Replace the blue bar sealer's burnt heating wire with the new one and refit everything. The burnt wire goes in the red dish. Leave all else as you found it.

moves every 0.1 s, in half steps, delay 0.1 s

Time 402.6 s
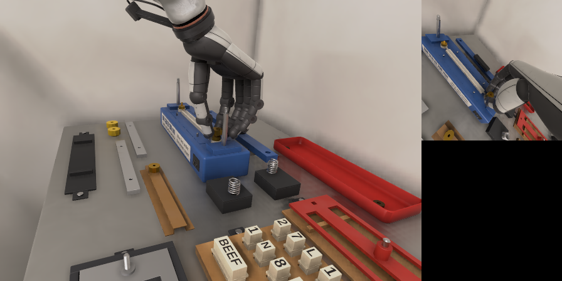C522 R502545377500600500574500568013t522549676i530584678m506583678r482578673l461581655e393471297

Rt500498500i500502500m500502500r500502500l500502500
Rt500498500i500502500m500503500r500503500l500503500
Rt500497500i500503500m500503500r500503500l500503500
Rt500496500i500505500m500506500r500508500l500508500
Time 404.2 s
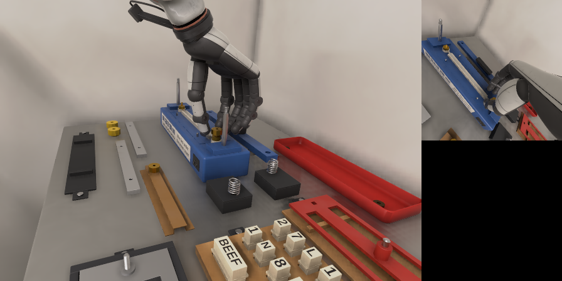C522 R500545383500600500573501568026t522543676i529590678m506590678r482591673l461594655e394472299

R507496430
R552498439
R562502488m500488496
R541502534i499491498m500497498
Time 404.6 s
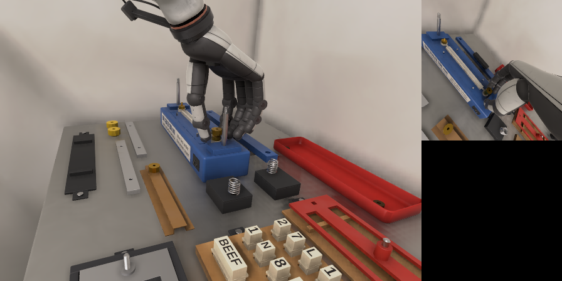C522 R503545373500600501573499568029t521543676i530595679m506591678r482591673l461594655e391471296

R494500562m500499500
R455498550t501501500i500499500m500501501
R433500509t508509499i500501500
R453498463t505509499
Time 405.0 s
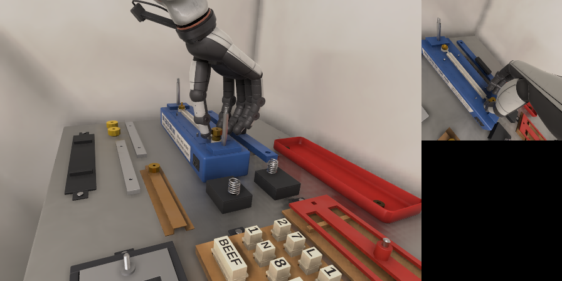C522 R500545382500600500573501568028t520540677i530589678m506590678r482591673l461594655e395472300

R509498433502500500500t501502500
R554500439
R562502486t499498500m500488496
R541502534t499499500i499491499m500497499
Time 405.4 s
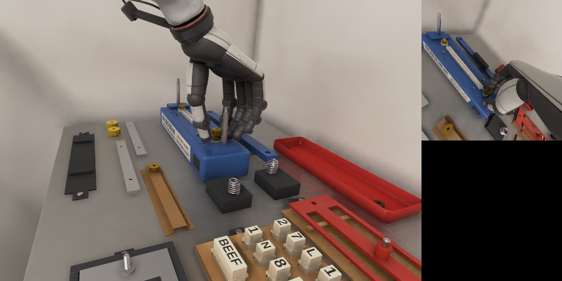C522 R503545373500600501573499568028t522544677i530595679m506591678r482591673l461594655e391471296

R494500562i500497500
R455498550i500499500m500501500
R433498511t508509499
R453498465t505509499i500501500m500501500
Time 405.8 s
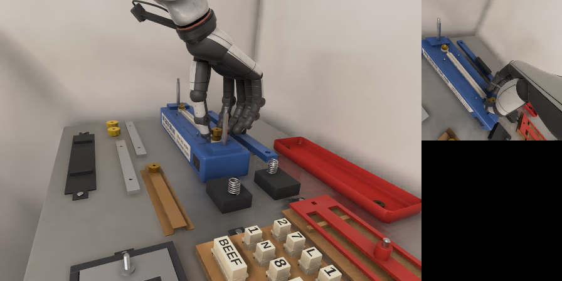C522 R500545383499600500573500568028t520540677i530589678m506590678r482591673l461594655e395472299

R507498430t501502500
R555500437t499500500
R564504486t499498500m499488497
R541502534i499491498m500496499
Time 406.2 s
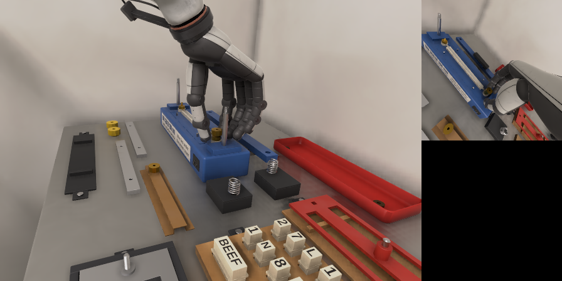C522 R503545373500600501573499568028t522544677i530596679m506591678r482591673l461594655e390471296

R494500562m500499500
R455498548i500499500m500501500
R435500511t507509499
R455498463t503508499i500501500
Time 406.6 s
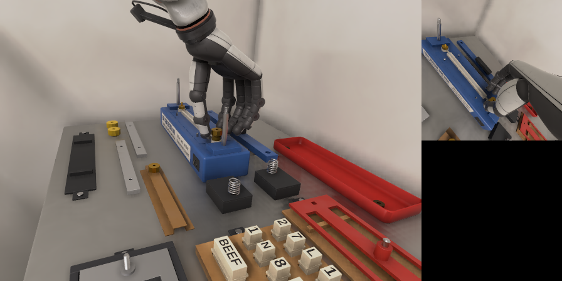C522 R500545383500600500573500568028t521540677i530590678m506590678r482591673l461594655e395472299

R509498433t500502500
R552500439
R562502486t499499500m500488497
R541502532i498491498m500497499
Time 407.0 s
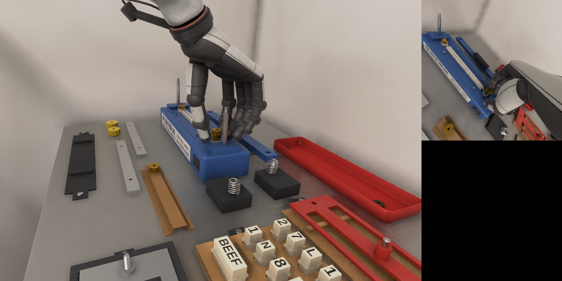C522 R503545373500600501573499568028t521544677i531596679m505591678r482591673l461594655e391471296

R496500562
R455498548i500499500m500501500
R435498511t508508499
R453498465t505508499
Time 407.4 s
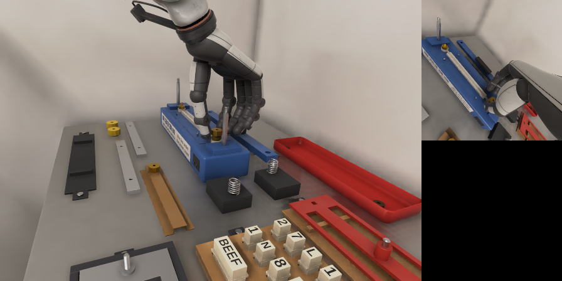C522 R500545382499600500573500568028t520540677i530589678m505590677r482591673l461594655e395472299

R509498433t501502500
R553500437t499500500m500495499
R562504486t499499500m500488497
R543502534m500497499
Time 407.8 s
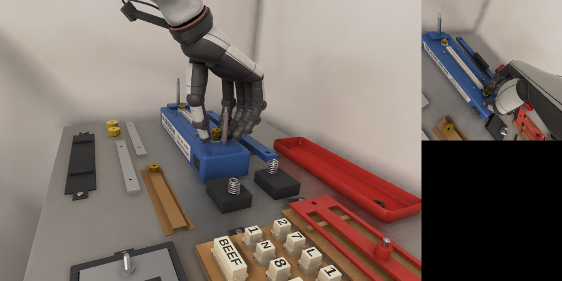C522 R503545373500600501573499568028t521543676i531595679m505591678r482591673l461594655e391471296

R494500562
R455498548m500501500
R435500509t508509499
R453498465t505509499
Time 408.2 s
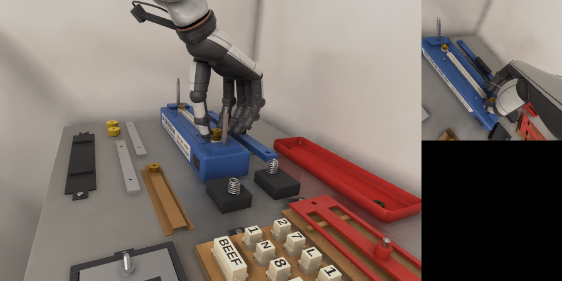C522 R500546383500600500573500568028t520540677i530590678m505590677r482591673l461594655e395472299

R507498432t501502500
R553500437t499500500
R564504486m500488497
R548502519t499499500m500496499
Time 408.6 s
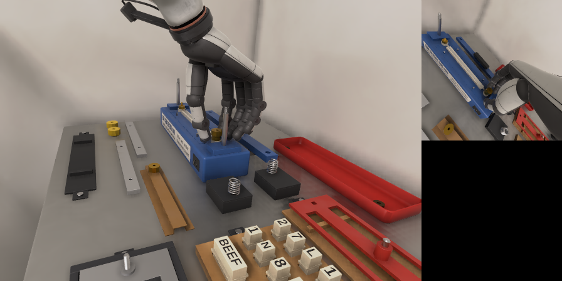C522 R503545373500600501573499568028t522544676i531595679m505591678r482591673l461594655e390471296

R511500509m501500500
R491498485m500501500
hold
Rm500501500
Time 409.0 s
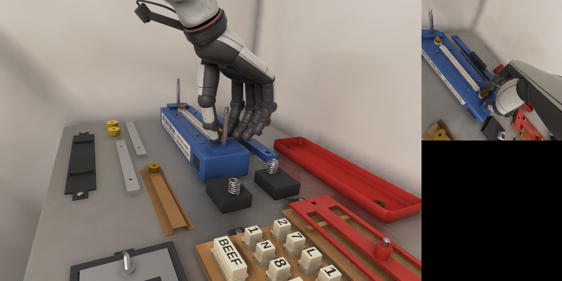C522 R506546374500600500573500568025t521543676i530590678m506590678r482591673l461594655e395472298

hold
hold
R498498498
hold
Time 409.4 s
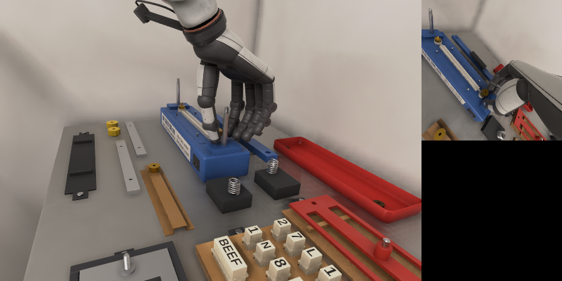C522 R506546374500600500573500568026t521543676i530590678m506590678r482591673l461594655e395471298

hold
hold
hold
hold
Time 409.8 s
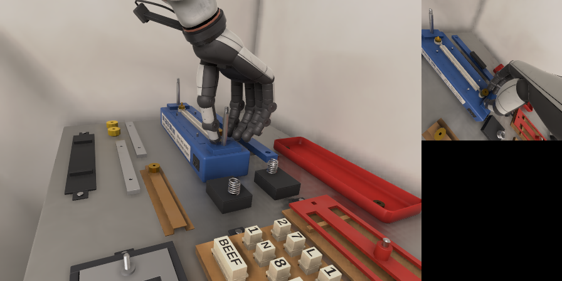C522 R506546374500600500573500568026t521543676i530590678m506590678r482591673l461594655e395471298

R509500511
R513500527
R489500545
R457498550
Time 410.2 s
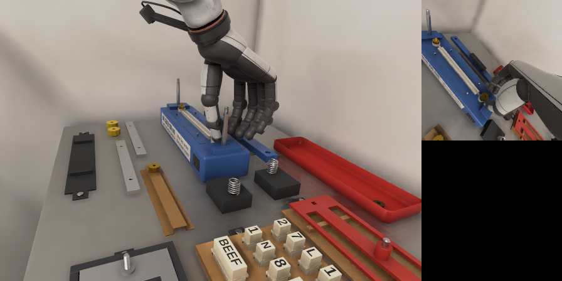C522 R507546378500600500573500568029t518539677i530590678m506590678r482591673l461594655e397472300

R435500522t508506499
R438498482t510512499
R488498438t503504499
R543498430t500501500
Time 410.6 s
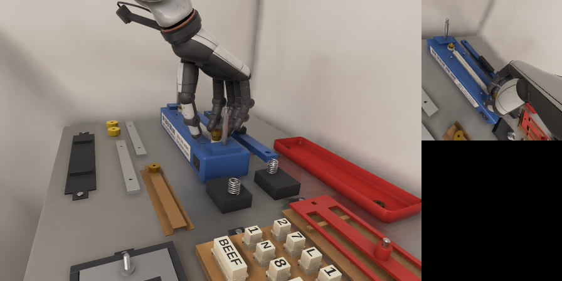C522 R496545379501600500573499568028t523544676i530590678m506596679r482591673l461594655e390471296

R561502472t498499500m499490497
R552502521m500495499
R506500557i499496499m500499500
R464500557i500499500
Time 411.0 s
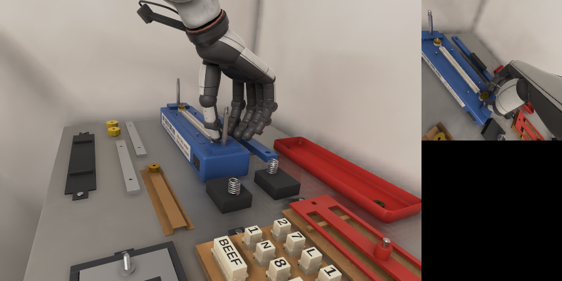C522 R507546377499600500573500568028t519540677i530590678m506589678r482591673l461594655e396472299

R435500524t506506500i500501500
R438498482t508512499i500501500
R490496441t502504499
R543498430t500500499
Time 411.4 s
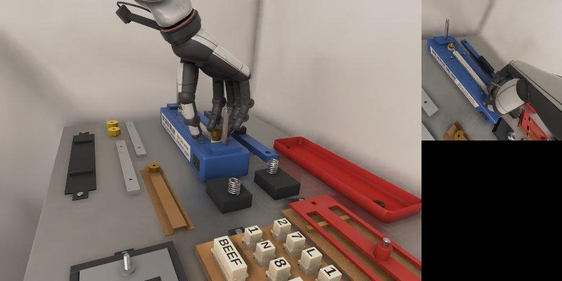C522 R496545379501600500573499568028t522544677i530590678m506596680r482591673l461594655e390471296

R564504468t499499500m499490497
R552504521i499492499
R506500559m500499500
R464500559i500499500m500501500
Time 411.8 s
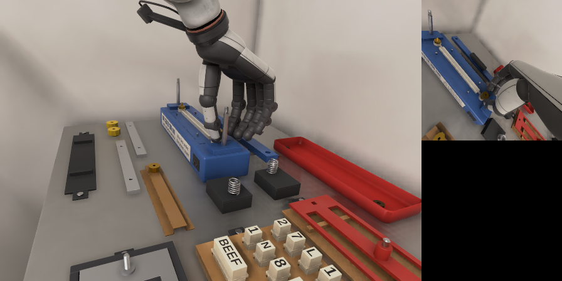C522 R507546377499600500573500568029t519540677i530590678m505590678r482591673l461594655e396472299

R437500524
R440498480t508512499
R490498439t502503500
R543500430
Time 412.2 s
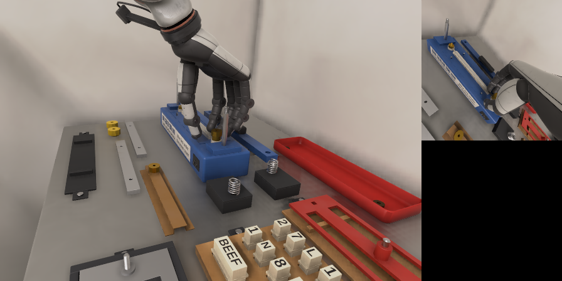C522 R496546379501600501573499568028t522544677i530590678m505597679r482591673l461594655e390471296

R561504470t499499500m500489497
R554502520
R515502552i499495499m500498500
R466502559t499500500i500499500
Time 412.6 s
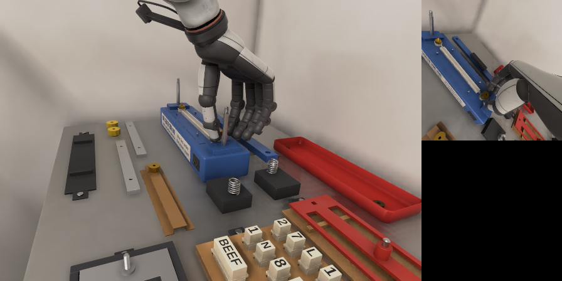C522 R507546377499600500573500568029t520540677i530590678m505589677r482591673l461594655e396472299

R437502526t505506499m500501500
R438498482t510512498i500501500m500501500
R488496438t502504499
R541500430t500501500
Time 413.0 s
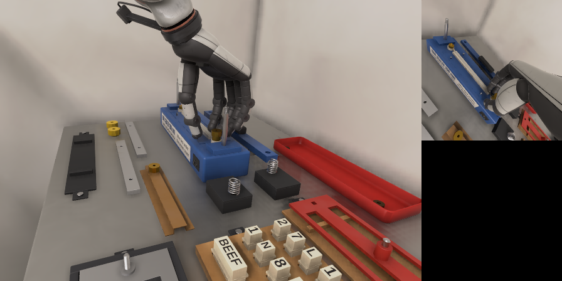C522 R496545379500600501573499568029t522544676i530590678m506597680r482591673l461594655e390471296

R563504470t499499501m500488497
R559502512i498493499m500492498
R533500507
R501502488m499499500
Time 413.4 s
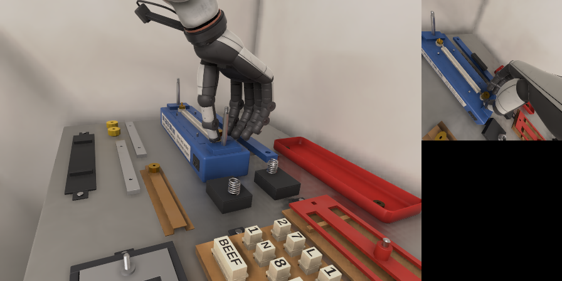C522 R507546376499600501573500568027t522541677i530590678m506589678r482591673l461594655e396472299

R492502483m500502500
Rt499499500
Ri500501500
Rt498498500
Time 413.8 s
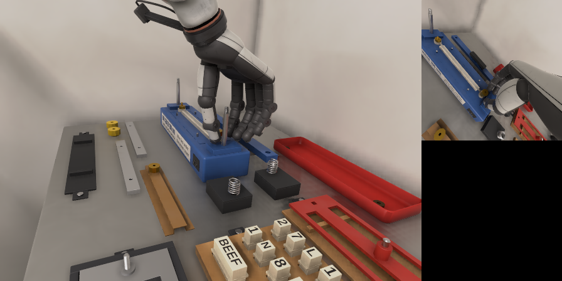C522 R506546374500600500574500568024t522544677i530590678m506590677r482591673l461594655e395471298

hold
Rt498498500
Rt499497500
hold
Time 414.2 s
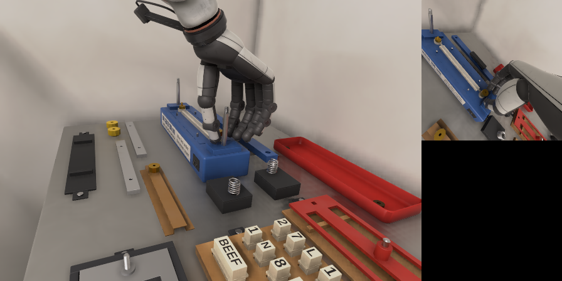C522 R506546374500600500574500568025t521544676i530590678m506590677r482591673l461594655e395471298

hold
hold
R498480500t499497501i500501500m500501501r500501500l500501500
R493462507500502500500
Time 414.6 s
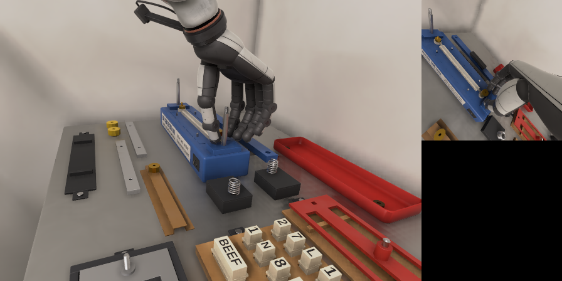C522 R506546374500600500574500568027t521542676i530590678m506590677r482591673l461594655e395471298

R480464536500510500500t500499500m500501500
R463482567500518500500t501501500
R448492575500522500500t501502500
R438496560500522498500
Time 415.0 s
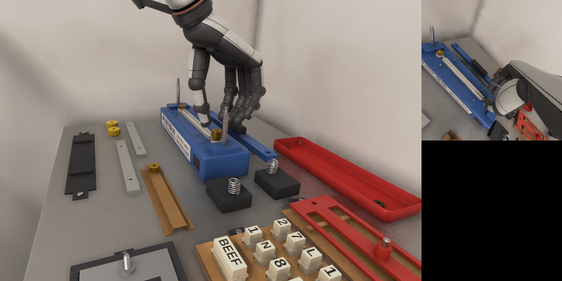C522 R500540384499600500580500560029t521541677i530591678m506591678r482592673l461595655e394471299

R426498519500520498500
R414500477500518500500
R412502455500518502500
R417508447500516502500
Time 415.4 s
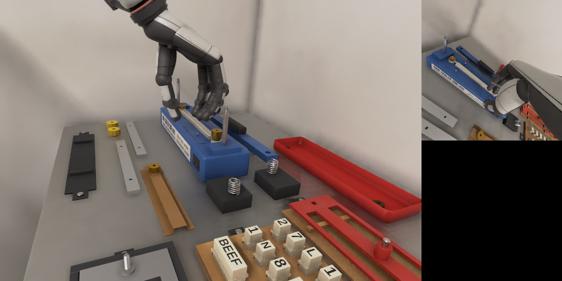C522 R483540386501600500588499547028t521542677i530591678m506591678r482592673l461595655e386471294

R444522436500510502500
R472536423500506502500
R494542419
R506540424
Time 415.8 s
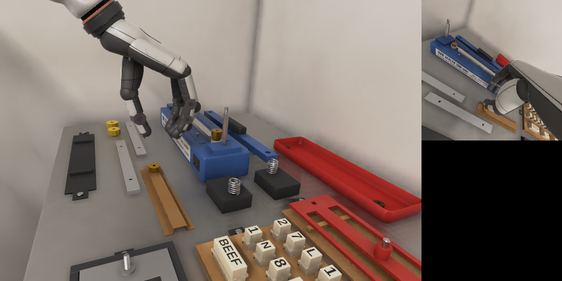C522 R473546372501600501591499541028t521542677i530591678m506591678r482592673l461595655e373473280

R510532441
R506522460
R502510480
R501502494
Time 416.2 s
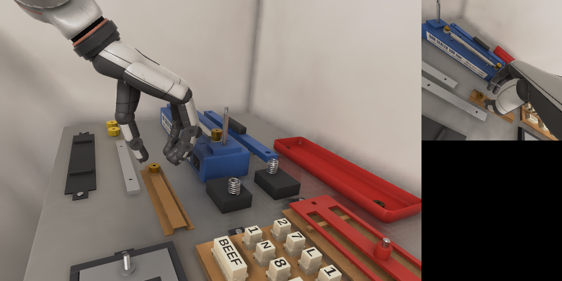C522 R474552360500600501591500541028t521542677i530591678m506591678r482592673l461595655e366474278

hold
hold
hold
hold
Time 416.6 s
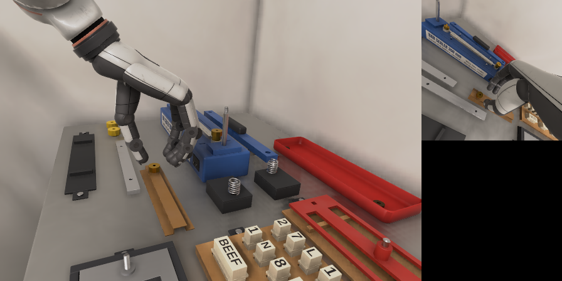C522 R475552360500600500591500541028t521542677i530591678m506591678r482592673l461595655e366474278

hold
R495506514
R487516525
R487528525
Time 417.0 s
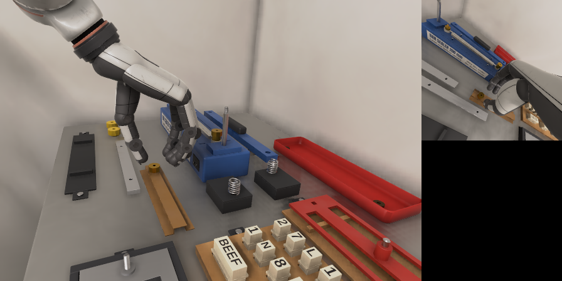C522 R474553362500600500591500541028t521542677i530591678m506591678r482592673l461595655e367474278

R490534519
R495532510
R498524502
R500512498
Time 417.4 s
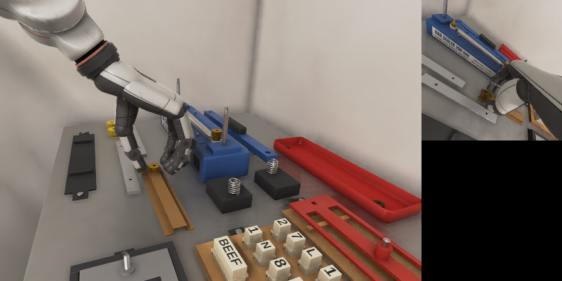C522 R472560366500600500591500541028t521542677i530591678m506591678r482592673l461595655e370473279

hold
hold
R500498500
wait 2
Rt500506500i500494500m500496500r500495500l500495500
hold
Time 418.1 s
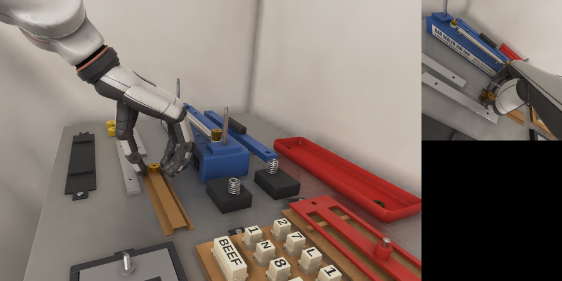C522 R472561366500600500591500541028t521542677i530591678m506591678r482592673l461595655e370473279

Rt500506500i500494500m500495501r500495500l500495500
Rt500505499i500494499m500495500r500495500l500494500
Rt500502500i500494500m500495500r500495500
Rt500500499i500499500m500498500r500495500l500494500
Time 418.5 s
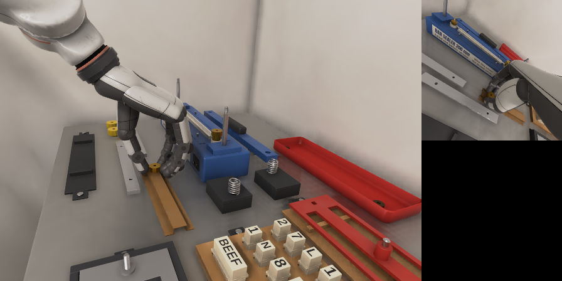C522 R472561366500600500591500541015t521548677i530584678m506585678r482585673l461587655e370473279

Rt500505498i500498499m500499499r500495500l500496500
Rt501510497i500497498m500499499
Rt501513497i499495498m500498499
Rt501511497i499494498m500497498
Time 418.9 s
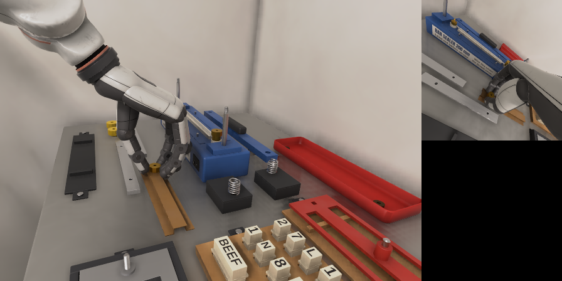C522 R472561366500600500591500541013t522550676i530583678m506585678r482579673l461582655e370473279

Rm500496498
hold
hold
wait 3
R500492500
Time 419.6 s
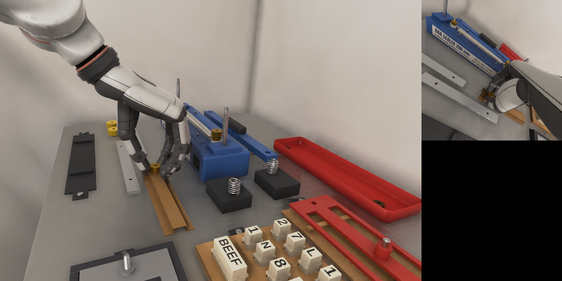C522 R472561366500600500591500541012t522551676i530584678m505585678r482579673l461582655e370473279

R500476500
R502458504
R503442512
R505434535
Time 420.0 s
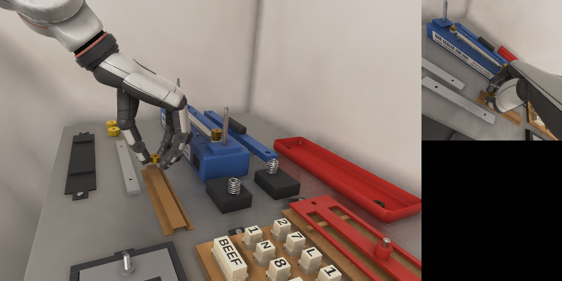C522 R472554367500600501591499541012t522551676i530584678m505585678r482579673l461582655e369474278

R508436559
R510448579t500508498i500493498
R509462591
R508478595500502500500
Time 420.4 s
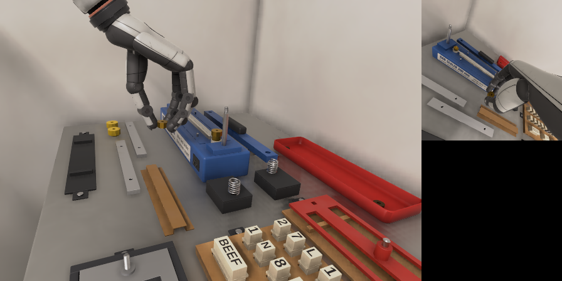C522 R474541381500600500591500541012t521550676i530583678m505585678r482579673l461582655e376472283

R508490597
R508498597
R506500599502500500500
R506500599
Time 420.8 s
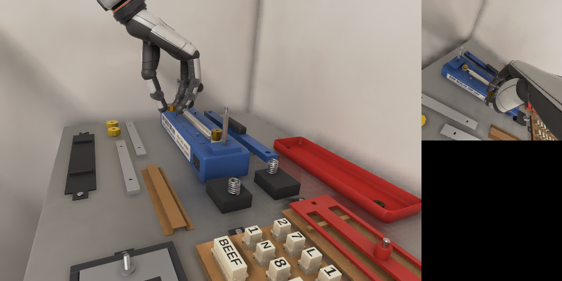C522 R476539402500600499592501540012t521550676i530583678m505585678r482579673l461582655e388471297

R508500597
R508500595
R507502589502502500500
R507504573
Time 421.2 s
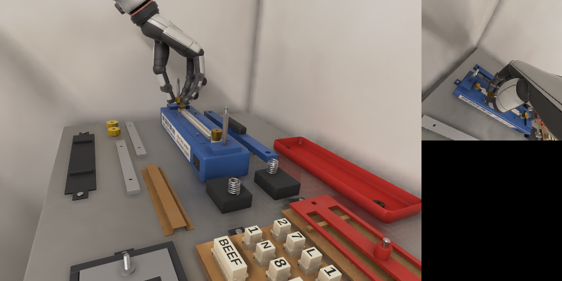C522 R477540424499600499592501539012t521550676i530583678m505585678r482579673l461582655e397474314

R505508551504500498500
R503508526
R501502508
hold
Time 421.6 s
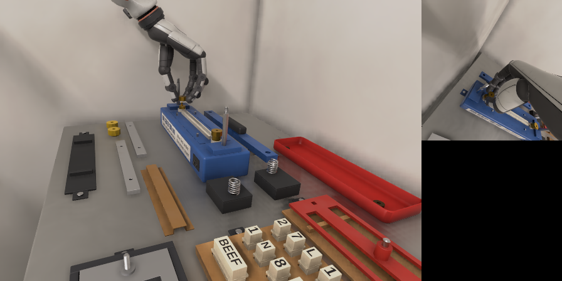C522 R478542434500600500592500539012t521550676i530583678m505585678r482579673l461582655e402478325

hold
hold
hold
hold
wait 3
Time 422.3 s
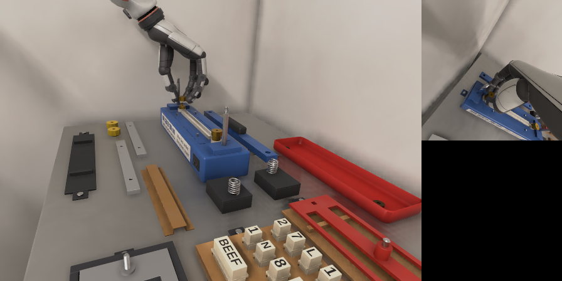C522 R478542434500600500592500539012t521550676i530583678m505585678r482579673l461582655e402478324

R500496496
hold
R500496496
hold
Rt502509497i499494498
hold
R496500500
R492502501
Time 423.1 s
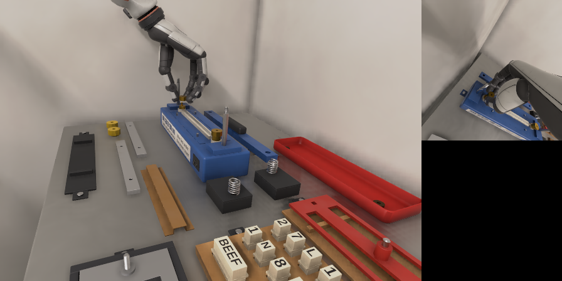C522 R478542434500600500592500539012t521550676i530583678m505584678r482579673l461582655e402478324

R494504499
R500506496
R502508496
R500508496
